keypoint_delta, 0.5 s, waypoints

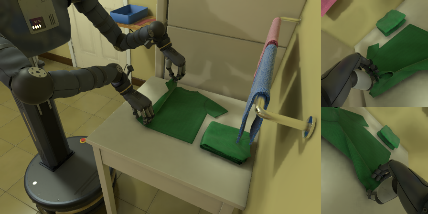R -52 604 707, 3 100 -1, 94 -3 -34, 35, tips 15 22 124, 21 72 126, 4 72 125, -12 72 122, -27 74 109. L 80 513 878, 0 100 0, -88 0 48, 0, tips 16 -46 121, 23 -58 125, 5 -56 124, -12 -53 122, -27 -55 109. Base. Camera 1422, 2 61 79, 100 -4 0

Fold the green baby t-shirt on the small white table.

R501504499511500496486501505t501511498i500492498m500496499r500493500l500493500 L500500500t503476486i497518492m500506497r500500500l500499500
